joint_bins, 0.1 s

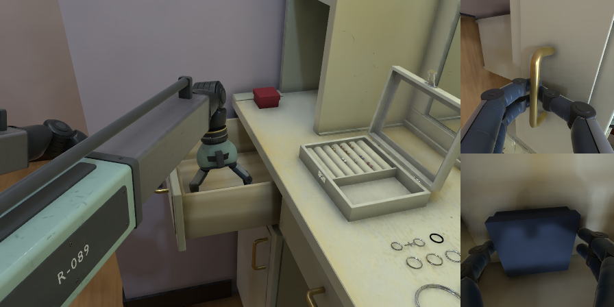R joints -16 82 268 -10 -92 62, 677 -33 713, -11 -22 -97, 71 -70 7, 108, tips 0 -64 146, 12 61 147, -12 61 147. L joints 12 70 66 60 -53 91, 636 127 735, 57 -58 -58, 41 -42 81, 0, tips 0 3 143, 12 -3 145, -12 -3 145. Torso joints 534. Camera 99 -402 1287, 72 44 -54, 52 -85 0

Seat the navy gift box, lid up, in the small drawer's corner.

133 129 126 142 128 122 217 128 128 128 128 128 128 128 128 128 128 128 128 128 128 128 0 128 128 128 128 128 128 128 128 128 128
